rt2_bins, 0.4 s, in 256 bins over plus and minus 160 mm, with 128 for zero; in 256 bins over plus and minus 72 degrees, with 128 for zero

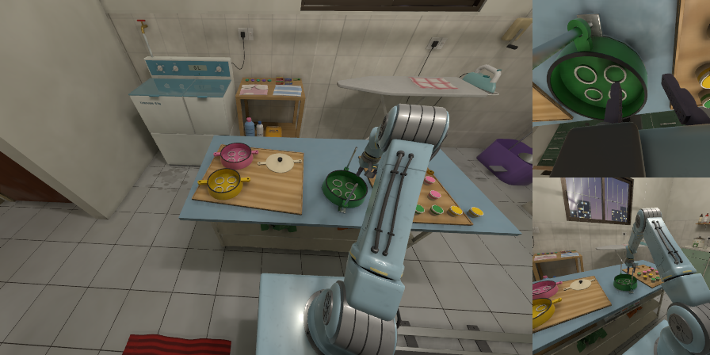R 593 -213 90, 0 5 -100, -11 -99 -5, 51. Base. Camera 19 188 674, 67 3 -74, 4 -100 0

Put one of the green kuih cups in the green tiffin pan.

0 135 59 121 124 128 137 74 128 128 128
